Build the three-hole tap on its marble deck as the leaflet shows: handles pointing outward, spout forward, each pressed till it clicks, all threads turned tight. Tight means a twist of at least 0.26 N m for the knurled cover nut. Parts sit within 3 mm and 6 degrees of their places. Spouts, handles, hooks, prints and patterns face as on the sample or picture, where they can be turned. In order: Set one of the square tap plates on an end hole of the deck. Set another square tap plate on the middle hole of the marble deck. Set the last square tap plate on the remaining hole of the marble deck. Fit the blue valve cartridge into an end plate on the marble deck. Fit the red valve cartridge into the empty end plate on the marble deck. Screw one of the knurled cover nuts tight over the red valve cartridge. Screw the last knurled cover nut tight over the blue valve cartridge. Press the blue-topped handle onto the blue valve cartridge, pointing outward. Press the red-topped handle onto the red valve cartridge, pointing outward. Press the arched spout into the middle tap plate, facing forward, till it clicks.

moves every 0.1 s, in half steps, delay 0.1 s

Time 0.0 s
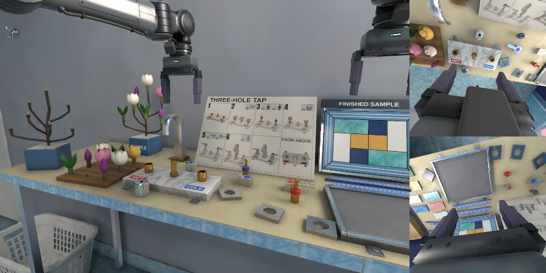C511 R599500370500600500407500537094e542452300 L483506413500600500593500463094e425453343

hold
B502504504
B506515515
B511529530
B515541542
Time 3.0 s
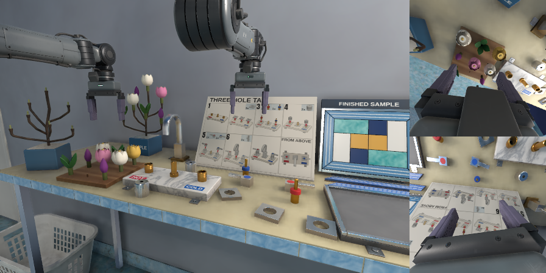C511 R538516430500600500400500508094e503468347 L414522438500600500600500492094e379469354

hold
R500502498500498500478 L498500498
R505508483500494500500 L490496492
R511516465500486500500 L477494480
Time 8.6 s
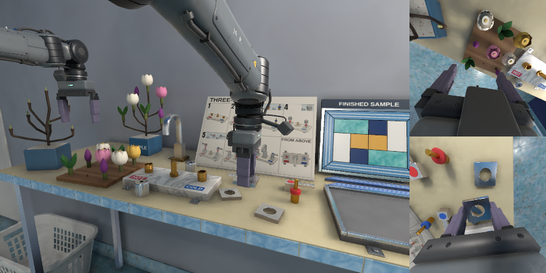C511 R525553378500600500459500409053e488466301 L398522424500600500600500492094e372471337

R416480567500496502500
R418482566500494502500
R427492558
R441502547500498500500
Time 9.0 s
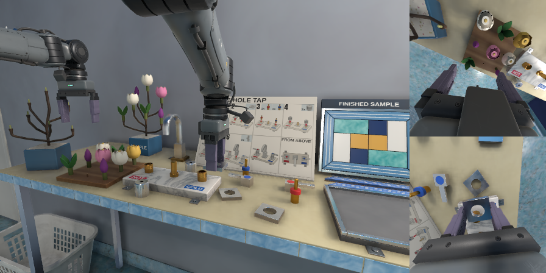C511 R506549392500600500462500407053e493467305 L398522424500600500600500492094e372471337

R462512531
R479518517
R491516506
R498508502
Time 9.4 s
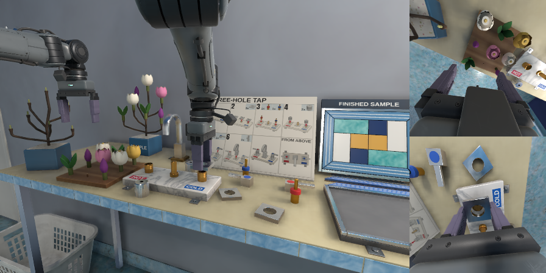C511 R499552398500600500463500407053e496469311 L398522424500600500600500492094e372471337

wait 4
R500500500
hold
R502500500
hold
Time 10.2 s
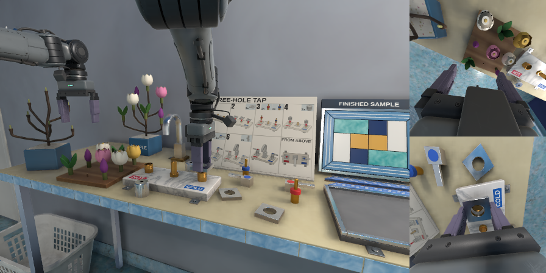C511 R499552398500600500463500407053e496469312 L398522424500600500600500492094e372471337

hold
hold
R500508500500498500500
R500518500
R500522500
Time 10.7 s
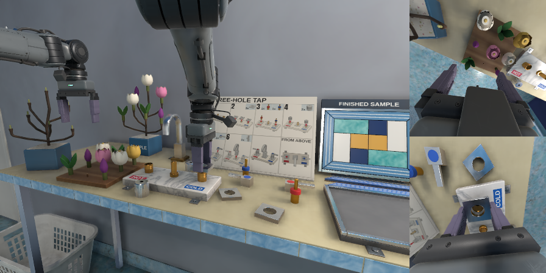C511 R499553398500600500463500407053e496469312 L398522424500600500600500492094e372471337

R500524500
R502528500
R502528500
R502520500
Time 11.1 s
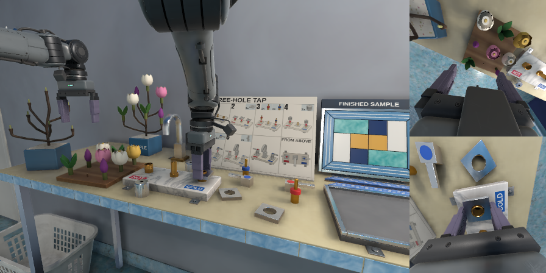C511 R499559398500600500464500407054e497469314 L398522424500600500600500492094e372471337

R502510500500500500511
hold
hold
R502500500
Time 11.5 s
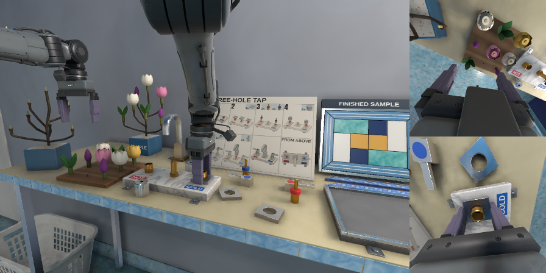C511 R499561398500600500464500407053e497470315 L398522424500600500600500492094e372471337

hold
hold
hold
hold
R502484498500498500500
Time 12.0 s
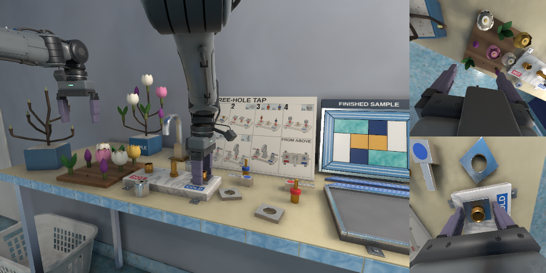C511 R499561398500600500464500407064e497470315 L398522424500600500600500492094e372471337

R509468494500492500507
R534468476500474500500
R561474460500456500500
R575488449500448498500e509490463
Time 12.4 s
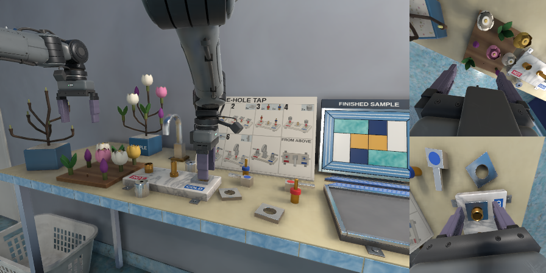C511 R504556395500600501477500403067e498469311 L398522424500600500600500492094e372471337

R570500453500450500500e510492471
R546512468500466500500e516496486
R529520482500482500500
R511518494
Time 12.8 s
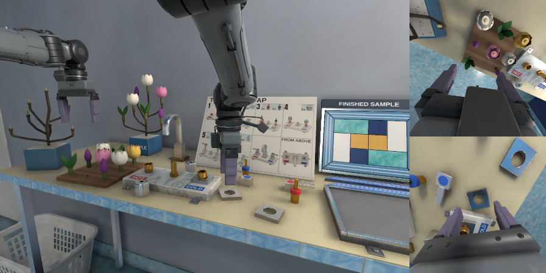C511 R517556386500600501508500400071e500467305 L398522424500600500600500492094e372471337

R504510499500498500500
R500504500
hold
hold
R498512502
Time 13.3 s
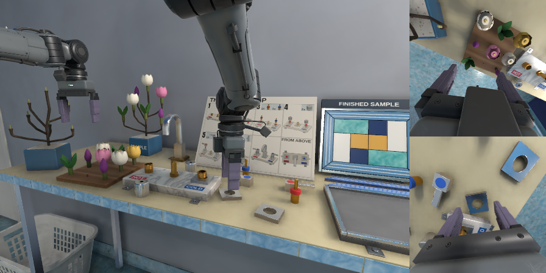C511 R518558385500600500510500401071e502467305 L398522424500600500600500492094e372471337

R500524502498498500500
R500530502
R500534502
R500528500
